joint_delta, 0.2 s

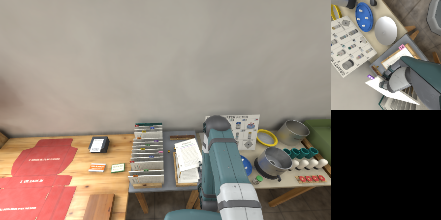R joints -7 78 139 -98 169, 437 41 205, 96 24 14, 17 -13 -98, 1, tips 14 38 124, 21 53 125, 4 55 125. Torso joints 872. Base. Camera 21 185 1028, 71 11 -70, 15 -99 0

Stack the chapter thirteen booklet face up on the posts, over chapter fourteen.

R501561475450522499t503512496i500494497m500496498 B500500500
